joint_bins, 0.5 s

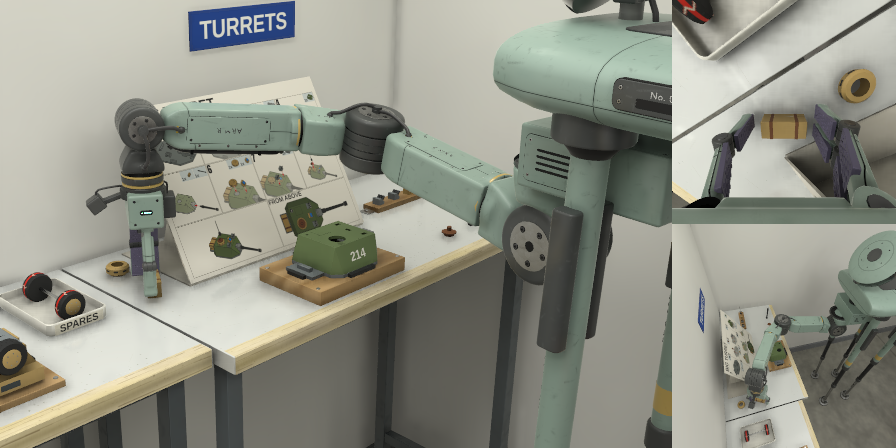R joints 3 100 -88 71 -81 95 3, 746 336 27, 0 0 -100, 91 -41 0, 75. Torso joints 592. Base. Camera -461 989 612, 71 -61 -34, -65 -76 2

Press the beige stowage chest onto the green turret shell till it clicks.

128 128 128 128 128 128 128 111 128 128 128 128
